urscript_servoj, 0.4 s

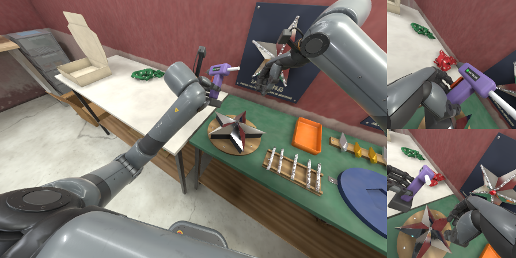R joints 65 59 -35 110 76 -91 52, 590 -129 1089, -18 15 -97, 97 17 -15, 19, tips 17 29 123, 25 65 124, 6 65 124, -14 65 121. L joints 33 20 -25 123 12 -90 119, 611 47 1058, 47 -75 -47, -69 -64 34, 39, tips 18 -22 123, 27 -88 125, 6 -67 125, -15 -70 121. Torso joints 591. Base. Camera 127 18 1344, 65 15 -75, 23 -97 0
servoj([1.1268, 1.0251, -0.6116, 1.9122, 1.3271, -1.5808, 0.9067]) # right
rq_move(204) # right
set_thumb([0.017, 0.029, 0.123]) # right
set_index([0.025, 0.065, 0.124]) # right
set_middle([0.006, 0.065, 0.124]) # right
set_ring([-0.014, 0.065, 0.121]) # right
servoj([0.5756, 0.3450, -0.4288, 2.1439, 0.2125, -1.5748, 2.0736]) # left
rq_move(152) # left
set_thumb([0.018, -0.022, 0.123]) # left
set_index([0.027, -0.088, 0.125]) # left
set_middle([0.006, -0.067, 0.125]) # left
set_ring([-0.015, -0.070, 0.121]) # left
set_torso([0.591])
set_base([0.000, 0.000, 0.0000])

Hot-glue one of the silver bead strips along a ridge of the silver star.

servoj([0.9209, 1.1569, -0.5161, 2.0317, 1.4306, -1.4184, 0.5682]) # right
rq_move(203) # right
set_middle([0.006, 0.065, 0.125]) # right
servoj([0.6235, 0.2438, -0.3019, 2.1126, 0.4665, -1.7291, 2.0869]) # left
rq_move(191) # left
set_thumb([0.019, -0.034, 0.121]) # left
set_index([0.027, -0.082, 0.125]) # left
set_middle([0.006, -0.060, 0.123]) # left
set_base([0.000, 0.000, 0.0002])
